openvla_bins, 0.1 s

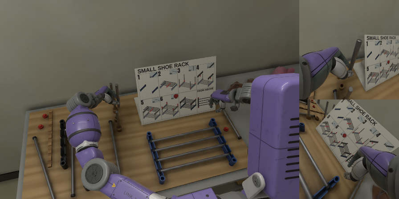R 319 43 1076, -3 63 77, -64 -60 47, 11, tips 15 29 124, 15 65 126, 7 43 74, -10 40 66. L -149 6 1014, 63 41 66, 15 77 -62, 1, tips 15 -36 124, 16 -59 126, 7 -44 67, -10 -41 59. Base. Camera 982, 3 -63 -77

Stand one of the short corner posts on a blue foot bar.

128 128 128 128 128 128 28 128 128 128 128 128 128 128 128 128 128 128 128 146 133 122 127 130 134 0 128 128 128 128 128 128 128 128 127 128 128 128 128 128 128
